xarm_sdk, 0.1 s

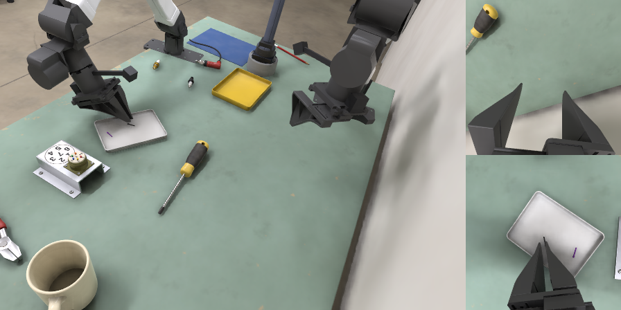R 461 -229 27, -4 44 -90, 100 9 0, 9. L 428 182 166, 10 -4 -99, -64 76 -10, 75. Camera 974 135 555, -69 -12 -71, -32 94 15
right.set_servo_cartesian([460.7, -229.4, 27.0, 179.7, -26.2, 95.2])
right.set_gripper_position(103)
left.set_servo_cartesian([428.3, 182.3, 166.1, -174.5, 2.9, -139.6])
left.set_gripper_position(850)

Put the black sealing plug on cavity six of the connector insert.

right.set_servo_cartesian([463.9, -230.0, 21.3, 180.9, -26.4, 95.5])
